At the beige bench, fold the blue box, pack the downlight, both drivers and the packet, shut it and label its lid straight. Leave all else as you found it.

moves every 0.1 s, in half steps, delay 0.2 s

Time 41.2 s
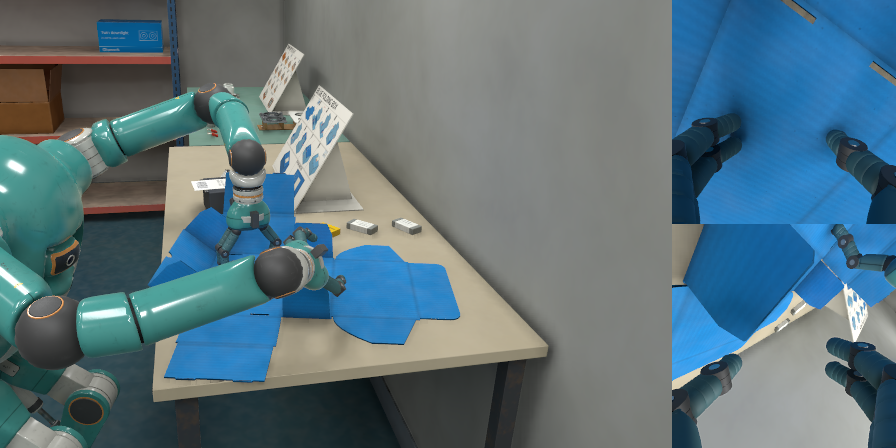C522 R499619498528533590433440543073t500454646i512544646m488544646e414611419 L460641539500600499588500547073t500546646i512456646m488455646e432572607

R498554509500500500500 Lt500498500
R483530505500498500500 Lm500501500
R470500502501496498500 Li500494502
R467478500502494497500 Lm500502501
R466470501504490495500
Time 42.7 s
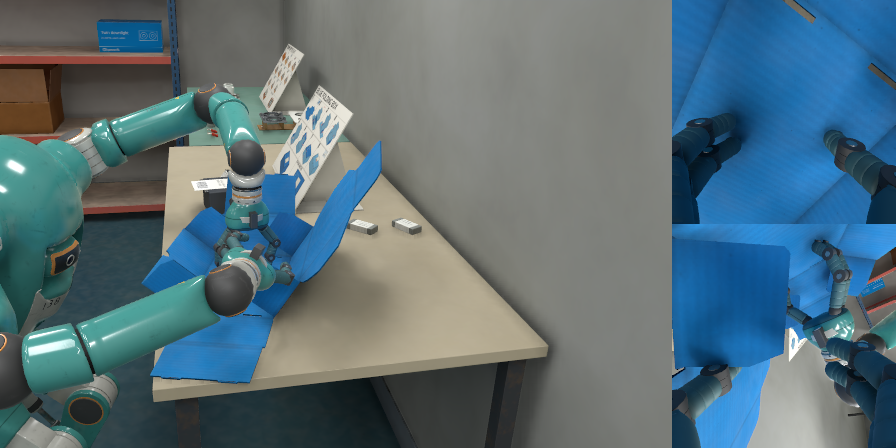C522 R466616499508519598409462515069t500458645i512544646m488544646e399617407 L459641539500600499589500545073t500543645i512451646m488455646e432572607

R466516501t500500501 Lt500496500m500504500
R489512501503496502500t500498500 Lt500497501i500505501
Rt500496500 Lt500498501m500503501
R502508501t500496500 Lt500499501i500504501m500502501
Rt500495500 Li500503501
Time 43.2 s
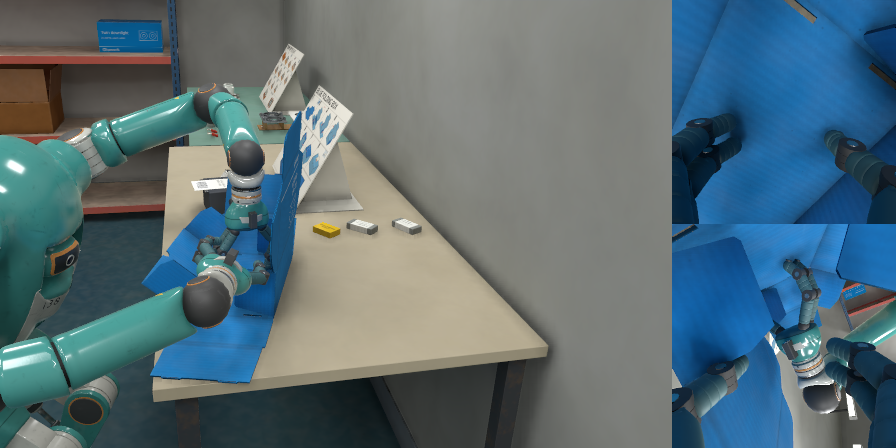C522 R460617499504516599407465509067t500460646i512544646m488544646e394619404 L459641539501600499589500545073t500544645i512452646m488455646e432572607

Rt500495500 L503524505m500501501
R497512500499502504500t500494500 L503496505t500501501m500500501
R491516498t500494500 L495464506500490503500t500498495i500507498m500507493
R487518497499502504500t500493500 L467444510489466504500t500493490i500512488m500512486
R487518497500504503500 L438448517481442508500t500489484i500513484m500512485
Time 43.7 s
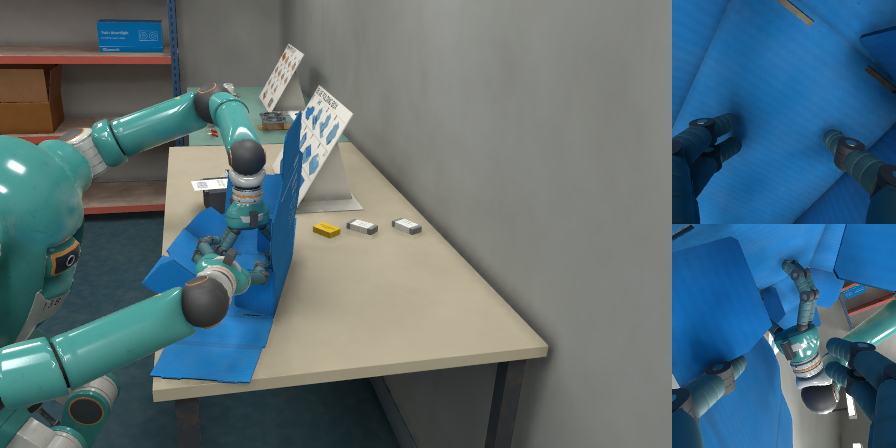C522 R459617499505516599407465510069t500458646i512544646m488544646e393618403 L459638540500600500588500548070t500543645i512455646m488457645e431571608

Rt500492500 L427454522477434510500t500491488i500510487m500503493e457470578
R497516500t500492500 L427458519477436513500i500503494m500503496e452470574
R500516500 L423464513484444518500t500496500i500501500m500502499
Rt500493500 L419470510486452524500t500496505i500506499m500508496
Rt500493500 L418476507486460527500t500504503i500501500m500501499
